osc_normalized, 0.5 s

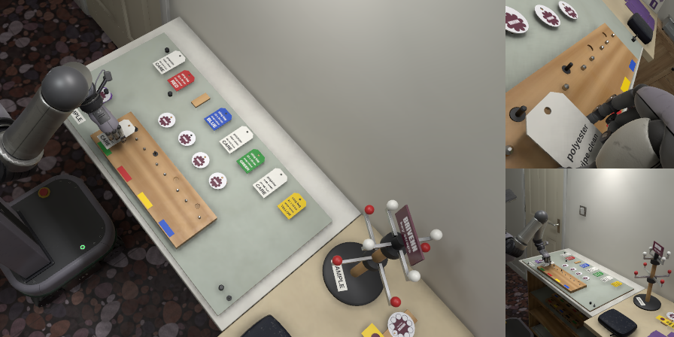R 343 -144 72, 11 -2 -99, 0 -100 2, 34, tips 12 7 104, 12 71 105, 5 37 60, -8 34 53. Base. Camera 117 -827 1314, 35 26 -90, 76 -64 11

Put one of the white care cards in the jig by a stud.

[0.002, 0.000, -0.011, 0.000, 0.000, 0.000, 0.24, 0.000, 0.000, 0.000, 0.000, 0.000, 0.000, 0.000, 0.000, 0.000, 0.000, 0.000, 0.000, 0.000, 0.000, 0.000]
